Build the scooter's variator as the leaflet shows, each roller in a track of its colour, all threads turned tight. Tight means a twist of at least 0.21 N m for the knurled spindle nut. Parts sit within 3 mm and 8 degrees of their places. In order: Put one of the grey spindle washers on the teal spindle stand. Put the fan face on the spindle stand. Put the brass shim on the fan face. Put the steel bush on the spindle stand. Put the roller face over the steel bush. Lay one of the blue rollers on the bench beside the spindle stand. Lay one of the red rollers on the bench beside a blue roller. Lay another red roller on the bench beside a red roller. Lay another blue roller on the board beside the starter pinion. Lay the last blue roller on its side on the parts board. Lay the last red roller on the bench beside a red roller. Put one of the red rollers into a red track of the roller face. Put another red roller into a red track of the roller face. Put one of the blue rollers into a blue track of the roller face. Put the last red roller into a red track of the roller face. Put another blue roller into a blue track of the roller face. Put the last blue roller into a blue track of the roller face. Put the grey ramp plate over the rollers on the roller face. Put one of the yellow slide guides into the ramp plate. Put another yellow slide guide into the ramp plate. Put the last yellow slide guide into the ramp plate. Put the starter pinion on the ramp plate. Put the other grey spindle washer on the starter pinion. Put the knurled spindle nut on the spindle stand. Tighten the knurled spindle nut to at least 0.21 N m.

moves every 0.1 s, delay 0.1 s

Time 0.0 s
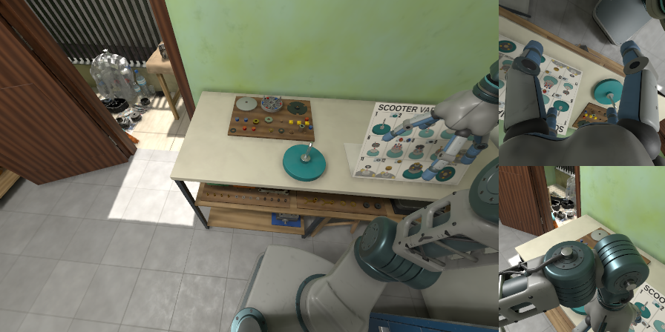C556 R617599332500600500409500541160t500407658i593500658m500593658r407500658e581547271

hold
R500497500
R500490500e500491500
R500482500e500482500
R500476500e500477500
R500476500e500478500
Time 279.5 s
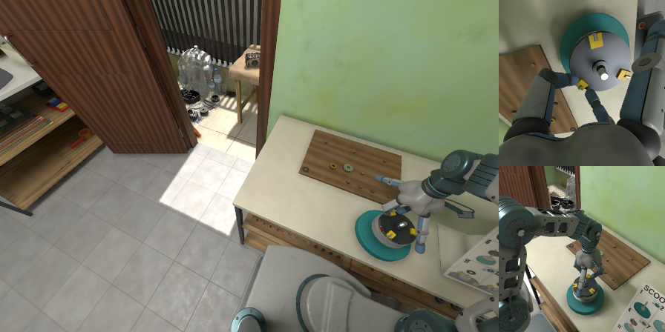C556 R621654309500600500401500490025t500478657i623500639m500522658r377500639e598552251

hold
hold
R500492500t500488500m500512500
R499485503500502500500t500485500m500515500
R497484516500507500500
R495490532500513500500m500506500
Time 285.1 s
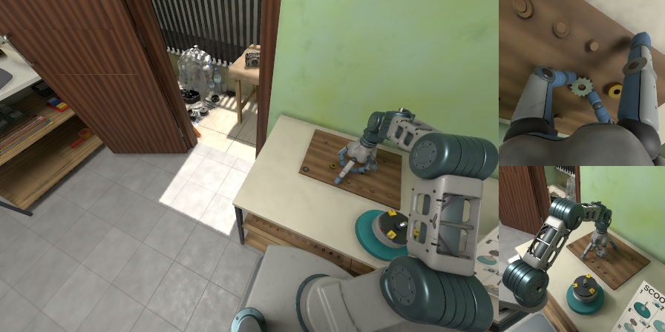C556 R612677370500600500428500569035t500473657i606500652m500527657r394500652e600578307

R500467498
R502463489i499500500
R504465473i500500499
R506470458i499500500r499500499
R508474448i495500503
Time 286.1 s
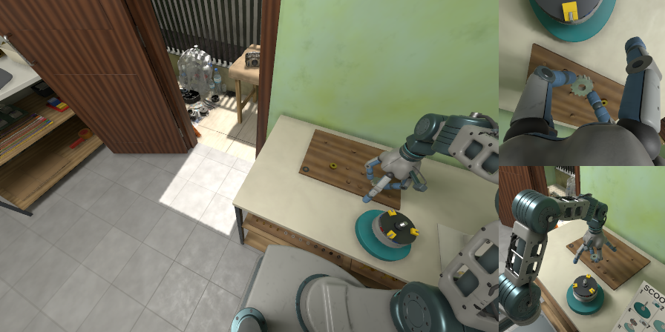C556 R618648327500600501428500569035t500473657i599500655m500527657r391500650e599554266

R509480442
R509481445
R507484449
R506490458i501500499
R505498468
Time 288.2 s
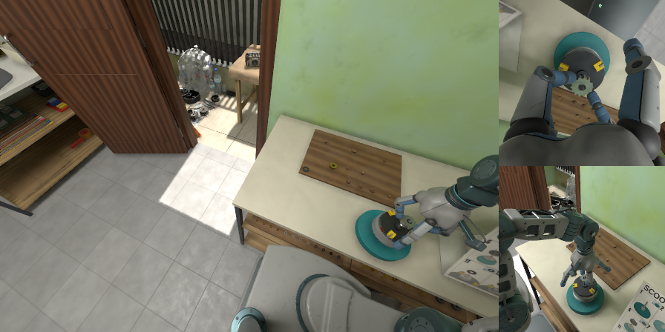C556 R623646297500600500428500569035t500473657i597500656m500527657r391500650e594548240

R500512500
R500513499
R500511500
R500507500
hold
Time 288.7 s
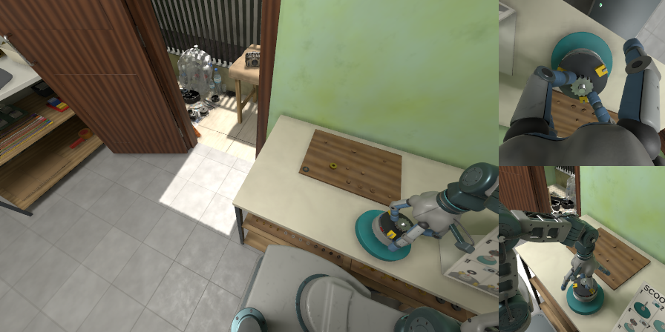C556 R623652297500600500428500569035t500473657i597500656m500527657r391500650e595549242

hold
R500500500
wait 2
Rt500503499m500495498
Rt500499500m500500501
Rt500498500m500502500
Rt500496500m500504500
Rt500492500i508500496m500508499r496500497
Ri517500490r493500495
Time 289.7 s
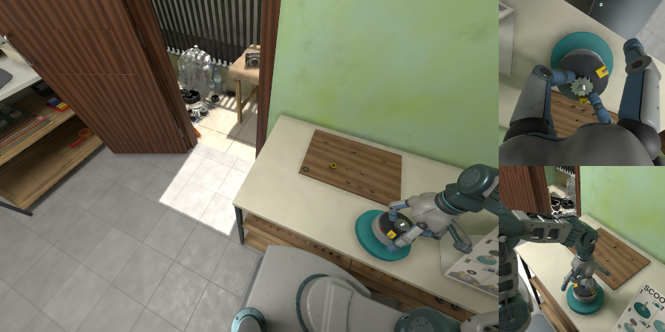C556 R623652297500600500428500569045t500468657i599500655m500532657r390500650e595549242

Ri518500489m500505500
Ri517500489r494500495
Ri512500491r494500495
Ri508500494r494500495
Rr494500495
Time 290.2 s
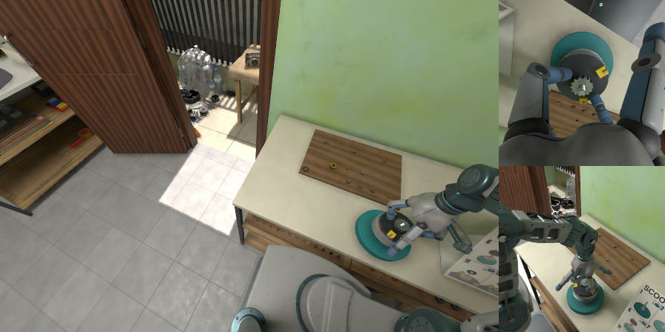C556 R623652297500600500428500569054t500464657i622500640m500536657r381500642e595549242

Ri502500498r495500496
hold
R500499500t500505500i501500499m500494500
R500493500t500511500m500488500
R499485501t500506500m500495500
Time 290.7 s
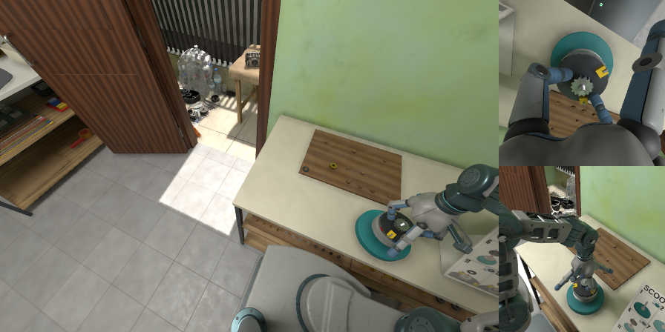C556 R623651297500600500428500569044t500469657i624500639m500531658r376500639e595549242

R496475505t500508498i499500501m500488496r501500501
R491470511t500504500i501500499m500496500r500500499
R481480524t500509497i499500501m500486495r501500501
R471496537t500501501i501500499m500501502r499500499
R464510545t500507497i499500501m500489495r502500502
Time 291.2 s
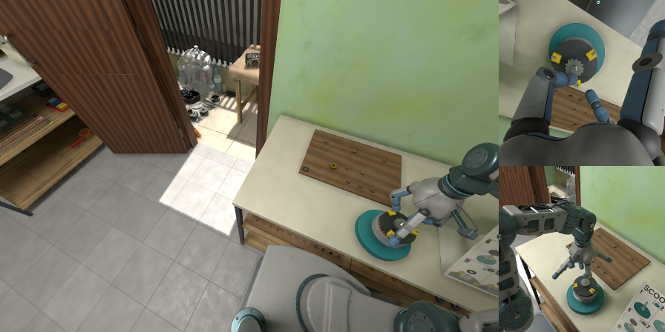C556 R613642309500600500428500569023t500478656i623500639m500520655r376500639e593548244

R462516547t500497502i501500499m500506503r499500499
R462519546m500505502
R462519547
R462519547
R462519547
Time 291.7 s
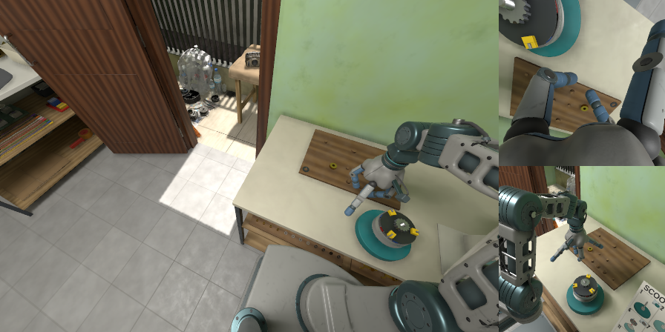C556 R593652334500600499428501569029t500476657i624500638m500524657r376500638e592552268

R463519546
R463519546
R462519546
R463519546
R466518543e485533535
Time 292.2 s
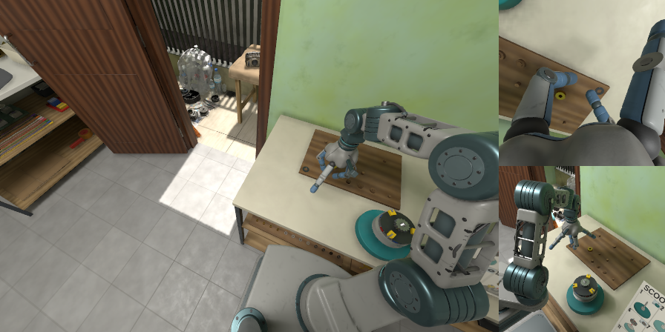C556 R573662358500600499428501569029t500476657i624500638m500524657r376500638e584560294

R470517537
R478518526
R485519520
R493516510
R499510502
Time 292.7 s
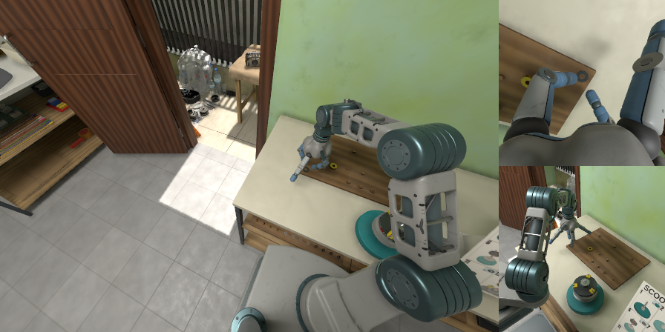C556 R564671369500600499428500569029t500476657i624500638m500524657r376500638e578572307

R501505499
hold
R500500500
hold
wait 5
R500505500
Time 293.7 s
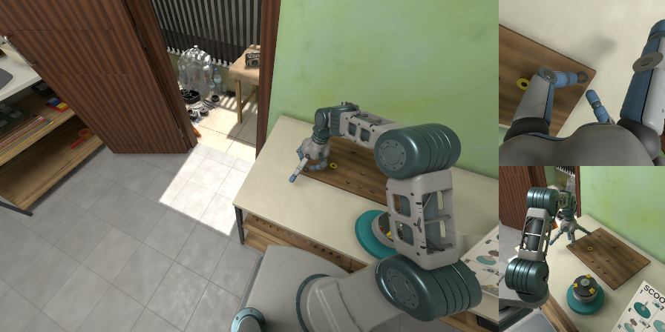C556 R564672369500600500428500569029t500476657i624500638m500524657r376500638e578572307

R500511500
R500515500
R500515500
R501512500
R501507500
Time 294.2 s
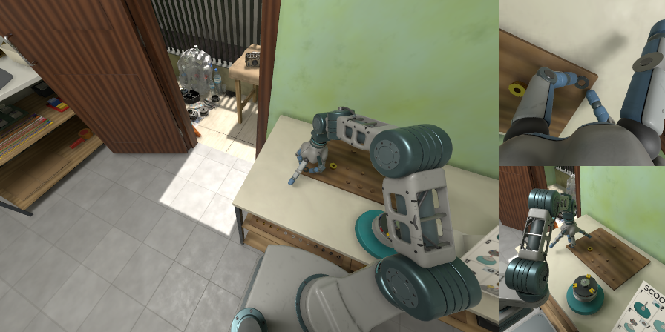C556 R564679369500600500428500569029t500476657i624500638m500524657r376500638e577575310

R500503500
hold
hold
Rt500505500m500496500
hold
Rt500505500m500496500
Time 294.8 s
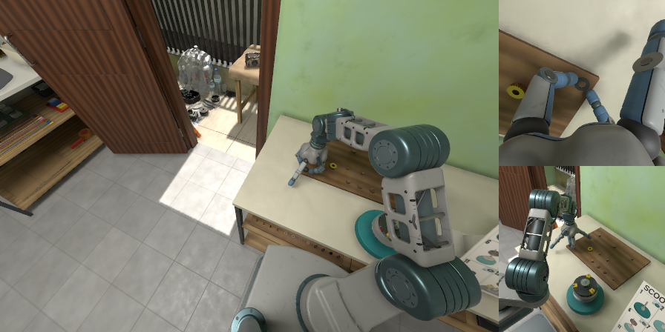C556 R565679369500600500428500569022t500480657i624500638m500521657r376500638e577575310

Rt500505500m500496500
Rt500505500m500496500
Rt500505500m500496500
Rt500505500m500496500
Rt500505500m500496500
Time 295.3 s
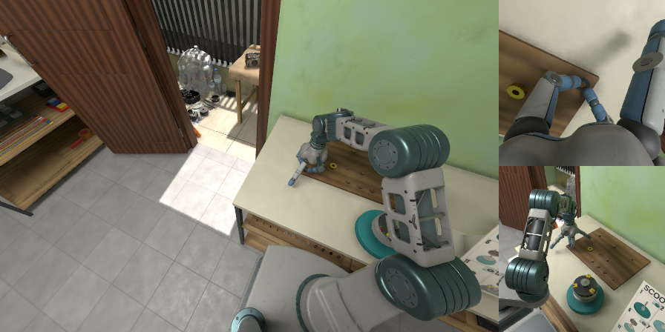C556 R565679369500600500428500569011t500486657i624500638m500516657r376500638e577575310

Rt500505500m500496500
Rt500502498i499500501m500497498r501500501
Rt500502497i497500503m500495497r506500505
Ri495500504r507500506
Ri495500504m500496498r507500506
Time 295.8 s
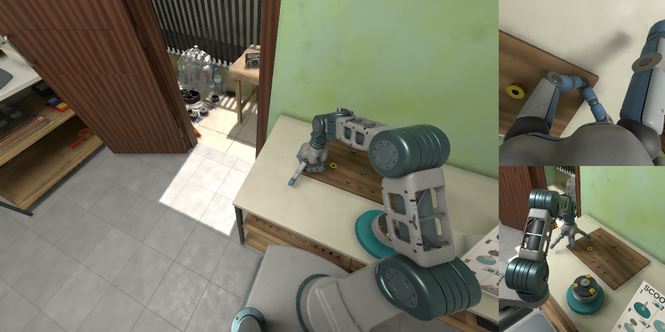C556 R564679369500600500428500569010t500486657i620500641m500515657r381500642e577575310

Rt500504499i496500504r507500505
Ri493500505r505500504
hold
Ri497500502r503500502
R500500500i498500502
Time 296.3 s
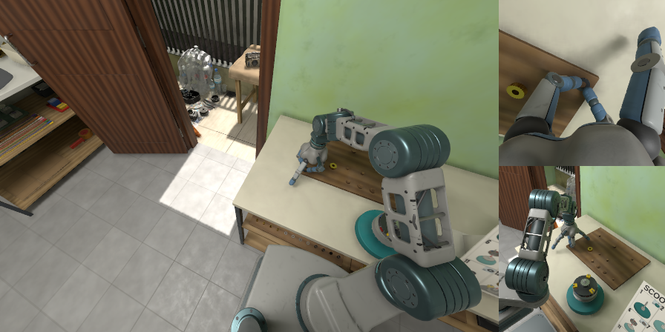C556 R564679369500600500428500569010t500487657i613500647m500516657r387500647e577575310

R500495500
R502487497
R513480484i502500498
R524477470i504500497
R533476459
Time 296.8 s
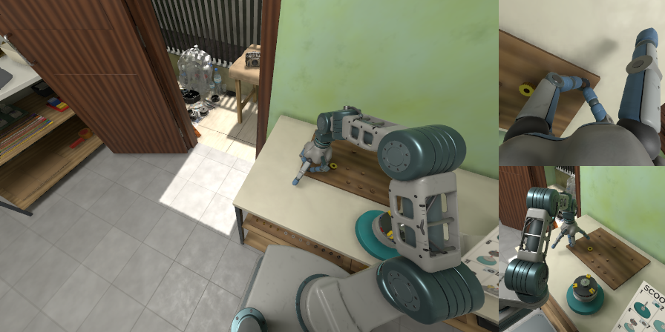C556 R570672363500600500428500569010t500487657i614500646m500516657r389500648e581569302

R537477454i499500500
R539478453i500500499e520478452
R539478452i499500500e518481451
R539478452i497500502e515484449
R538477452e513482451
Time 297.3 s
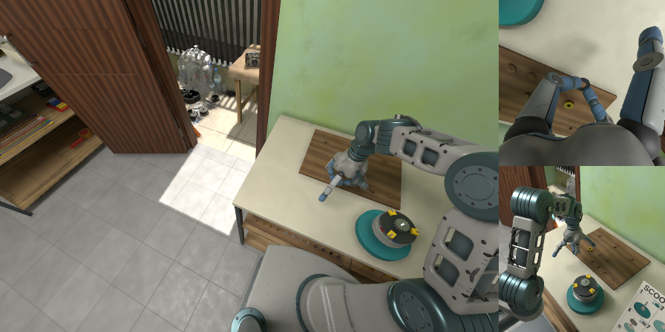C556 R592659336500600501428499569010t500487657i613500646m500516657r389500648e590558276

R539477451e511482452
R539479452e508487452
R539478452
R538478452
R535480457
